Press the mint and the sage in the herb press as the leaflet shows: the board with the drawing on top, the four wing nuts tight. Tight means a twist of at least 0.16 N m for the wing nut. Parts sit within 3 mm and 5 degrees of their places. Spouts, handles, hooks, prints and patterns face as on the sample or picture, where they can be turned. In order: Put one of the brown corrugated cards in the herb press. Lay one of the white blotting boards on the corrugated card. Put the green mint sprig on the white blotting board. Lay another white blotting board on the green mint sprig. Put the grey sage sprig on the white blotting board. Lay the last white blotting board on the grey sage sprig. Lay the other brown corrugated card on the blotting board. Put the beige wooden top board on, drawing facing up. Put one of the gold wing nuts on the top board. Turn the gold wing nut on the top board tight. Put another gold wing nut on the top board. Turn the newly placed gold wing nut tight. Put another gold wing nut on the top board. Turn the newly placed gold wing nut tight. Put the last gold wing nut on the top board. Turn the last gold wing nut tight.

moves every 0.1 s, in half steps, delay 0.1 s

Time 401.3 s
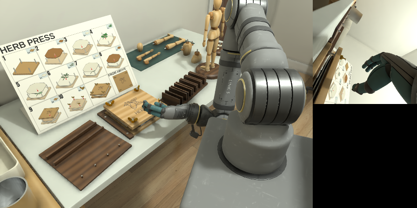C538 R498624405425505566440454435045t513510605i518568605m503568605e559555409

R494492503488500505500
R496496504494500501500
R498498502
hold
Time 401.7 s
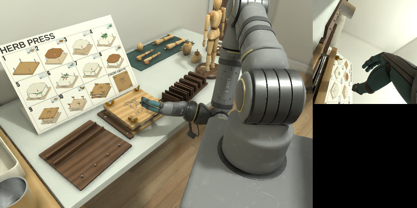C538 R497623406425509565441446440045t513510605i518568605m503568605e560554409

hold
R500492502508496499500
R500482502516494497500
R500474504535488495500
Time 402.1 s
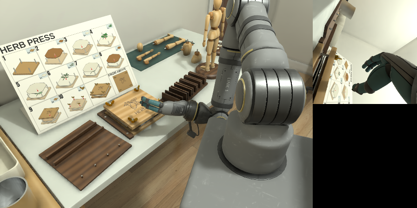C538 R497622406424509564442447439045t513510605i518568605m503568605e560554408

R499470508553482492500
R499468512569476488500
R499468514581470487500
R499470516589468487500
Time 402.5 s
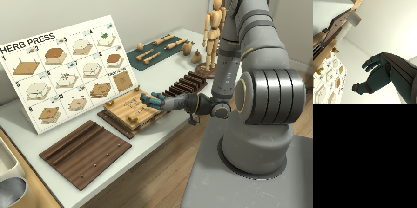C538 R497617407418495557447471421045t513510605i518568605m503568605e558547406

R496474520593464490500
R492480523593462494500
R488484527591460498500
R486490529588458499500
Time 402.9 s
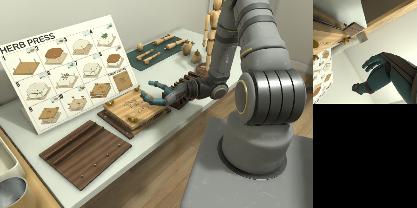C538 R496612409408476531464519408045t513510605i518568605m503568605e554540402

R483494531588454501500
R481496533588452503500
R477498534586448505500
R475502536584448505500
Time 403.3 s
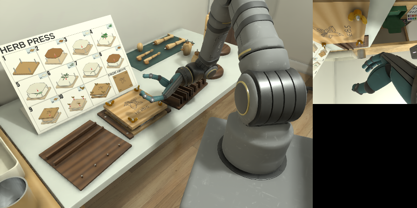C538 R493611413405469492486562423045t513510605i518568605m503568605e550537400

R471504538582446505500
R471506538582444507500
R469506536582444507500
R469506536582442509500
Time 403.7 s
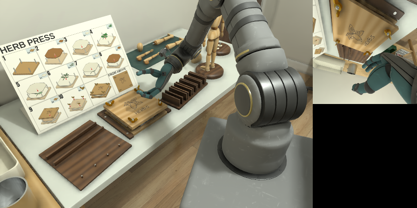C538 R489612417416479450503591458045t513510605i518568605m503568605e545538399

R467506533580442507500
R467508533580440507500
R467508531578440504500
R467506531578438504500
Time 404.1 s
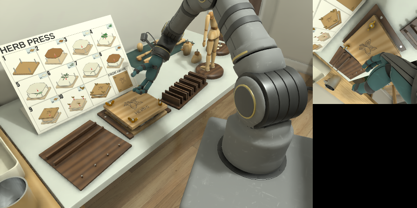C538 R485614422438506422505600504045t513510605i518568605m503568605e539538398

R467506529576438504500
R466506527576436506500
R466508525576436506500
R466510525576434504500
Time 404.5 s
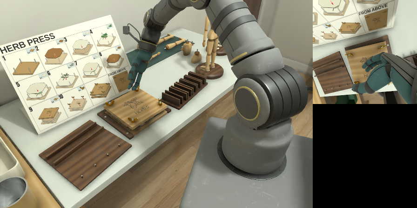C538 R481617426467541415493589545045t513510605i518568605m503568605e533536394

R468512523576434504500
R468512523576434502500
R468512521576434502500
R468514519574434502500
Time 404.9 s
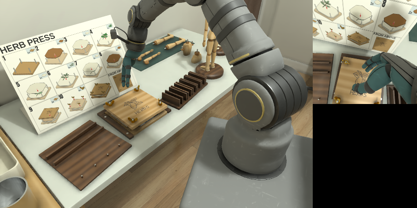C538 R476620431495574433469563571045t513510605i518568605m503568605e529532389

R470514518572436504500
R475516516564440503500
R479514512556448503500
R483514509542462501500
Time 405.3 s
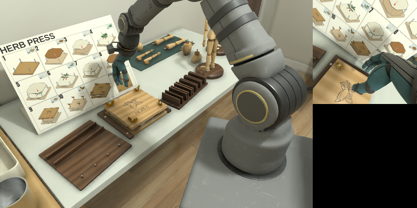C538 R473623435512594467442533574045t513510605i518568605m503568605e527528383

R488512505528474502500
R494510503514486501500
hold
R500502502502498500500
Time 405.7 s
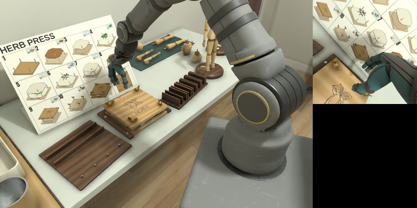C538 R471625437515598485431521569045t513510605i518568605m503568605e527527381

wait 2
R500500500
Rt504502500i500503500m500501500
Rt525516498i501514499m500509501
Rt542535488i502531493m500527501
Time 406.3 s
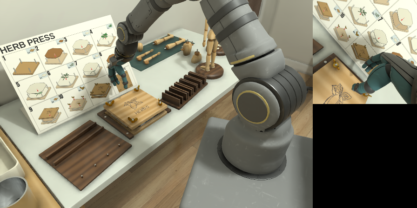C538 R471625437515598485430521569045t516511605i518570605m503568605e527527381

Rt540552473i503540484m500545492
Rt516558463i504536479m501545484
Rt492548466m501532481
Rt486528480
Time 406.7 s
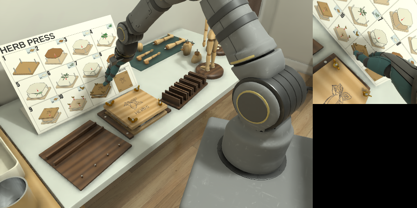C538 R471625437514598485430521569034t561568576i522614588m503617596e527527381

Rt494509492i500501499m500506495
Rt497501500i499486509m500494505
Rt502497502i498466511m500472513
Rt503496504i497457504m500454509
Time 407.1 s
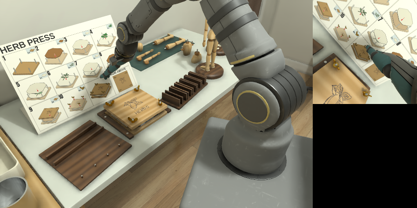C538 R471625437514598485430521569018t550585563i522610590m504622592e527527381

Rt504496503i498466495m500457500
Ri499483495m500474495
Ri500493496
Rt501499501m500495497
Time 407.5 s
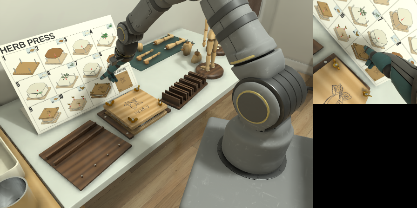C538 R471625437514598485430521569000t553581566i519570590m504574596e527527381

hold
Ri500493504m499492504
Rm499492504
Ri500493504m499492504
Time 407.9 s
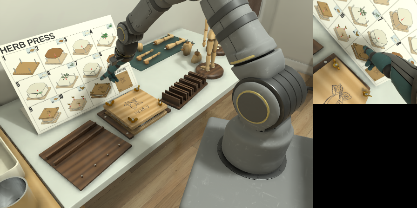C538 R471625437514598485430521569000t554580567i519565590m503568597e527527381

Ri500493503m500492503
Ri500492503m500492503
Ri499492502m500492502
Ri499492502m500490500
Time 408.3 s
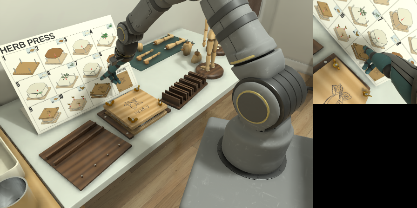C538 R471625437514598485430521569000t554580567i519556595m503558601e527527381

Ri499492501m501489499
Ri499492501m501489497
Ri499492501m501488496
Ri499492500m500489496
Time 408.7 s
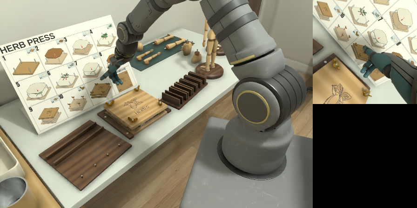C538 R471625437514598485430521569000t554580567i518546597m504545599e527527381

Ri499492500
Ri499492499
Ri500495500
hold
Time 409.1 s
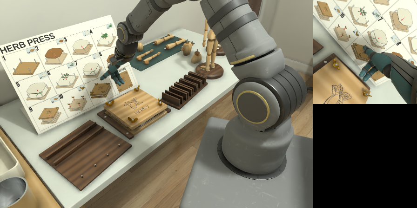C538 R471625437514598485430521569000t554580567i517537597m504536596e527527381

R498504502
R496510504502500502500
R489522507504500502500
R485532509506502504500
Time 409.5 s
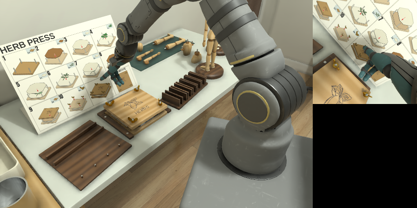C538 R470626437514598486430520569000t554580567i517535597m504536596e526528381

R483542511507502507500
R483548511507502507500
R485548511507502507500
R487548507
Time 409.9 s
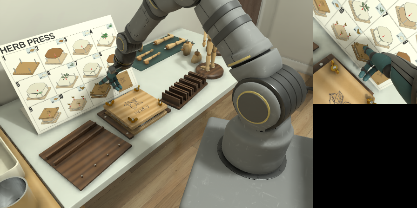C538 R467633439511599489431515570000t554580567i517535597m504536596e524531383

R490546505504500504500
R494544501
R498538498502500502500
R502530496
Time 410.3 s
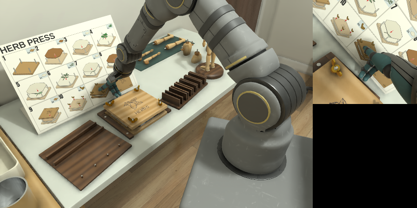C538 R466640439509599491430513571000t554580567i517535597m504536596e521536386

R504520494
R507514493
R506508495
R506504495
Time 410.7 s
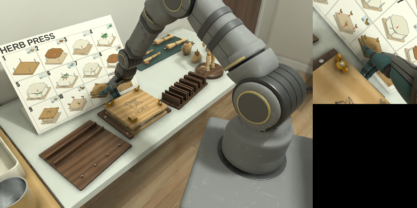C538 R467644439509599491431512571000t554580567i517535597m504536596e520538387

R506500497
R504498494
R504498496
R504500496
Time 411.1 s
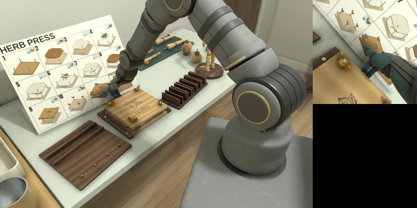C538 R467644438508599491430512571000t554580567i517535597m504536596e520537387

Ri499499500m500500499
R502500498i499498500
Ri499497500m500499498
hold
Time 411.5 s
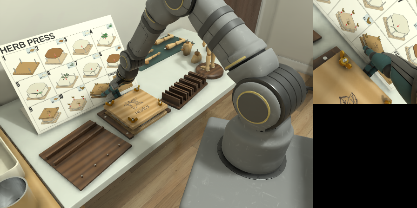C538 R468644437509599491430512571000t554580567i516535598m504536596e521537387

Rm500498499
Ri501499498
Ri501500498m500498500
R500498502i501503499m500499500
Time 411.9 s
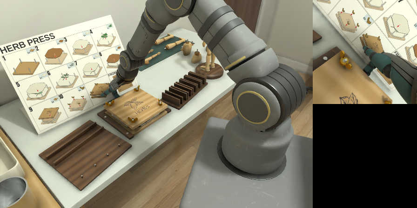C538 R468644437509599491431512571000t554580567i517533597m504536595e521537386

R498498504i500503499
R493498507502500502500i500503500m500501501
R495500510505500508500i500502502m500502501
R501502512508502521500i499499502
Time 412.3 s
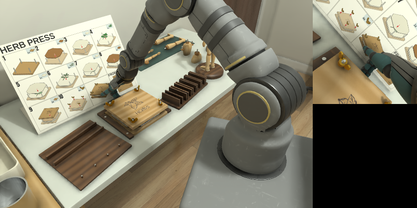C538 R467644438508599492430511571000t554580567i517536596m504536596e521537387

R505502512512502527500m500500499
R505500510512502527500i500498500m500499499
R503500506508500519500
R502500504505500510500
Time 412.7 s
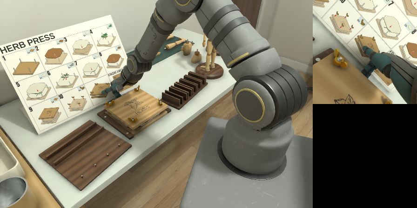C538 R467645440495600498430498572000t554580567i517535598m504536596e526537391

hold
hold
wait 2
R502498498
R504500498
